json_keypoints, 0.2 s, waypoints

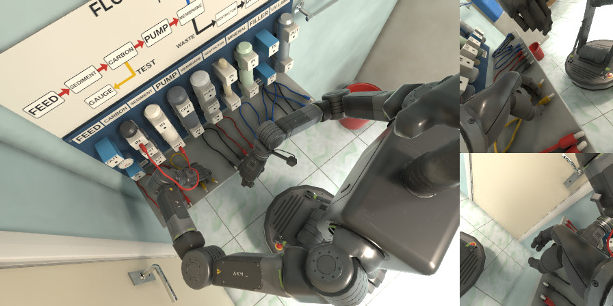R 315 86 62, 0 0 -100, 8 100 0, 21, tips 15 29 124, 24 65 125, 6 65 125, -10 40 66, -21 39 60. L 480 210 20, 0 0 -100, 32 95 0, 21, tips 15 -28 124, 24 -65 125, 6 -64 125, -10 -40 66, -22 -39 59. Base. Camera 151 279 972, 31 -23 -92, -79 -61 -11
{"right": {"points": [314.8, 86.1, 181.9, 313.6, 65.6, 61.9, 317.0, 106.1, 61.9], "thumb": [15.1, 29.3, 124.4], "index": [23.8, 64.8, 125.3], "middle": [6.1, 65.0, 125.4], "ring": [-9.6, 40.2, 66.5], "little": [-21.4, 38.9, 59.8]}, "left": {"points": [479.8, 209.2, 140.2, 486.7, 229.0, 20.2, 473.5, 190.2, 20.1], "thumb": [14.9, -28.5, 124.5], "index": [23.8, -64.7, 125.5], "middle": [6.1, -64.1, 125.4], "ring": [-10.1, -39.7, 66.3], "little": [-21.6, -39.5, 59.3]}, "base": [0.0, 0.0, 0.000]}

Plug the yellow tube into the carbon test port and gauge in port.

{"right": {"points": [314.4, 86.2, 182.2, 313.3, 66.0, 62.2, 316.6, 105.9, 62.1], "thumb": [15.2, 29.1, 124.4], "index": [23.4, 64.0, 124.8], "ring": [-9.6, 40.3, 66.6], "little": [-20.7, 39.3, 59.4]}, "left": {"points": [469.8, 184.1, 153.0, 476.8, 203.7, 33.1, 463.7, 165.2, 32.9], "thumb": [14.8, -28.6, 124.5], "index": [23.8, -65.4, 125.5], "middle": [6.1, -64.5, 125.2], "ring": [-10.1, -39.6, 66.3], "little": [-21.0, -39.3, 58.9]}, "base": [0.1, 0.0, -0.001]}
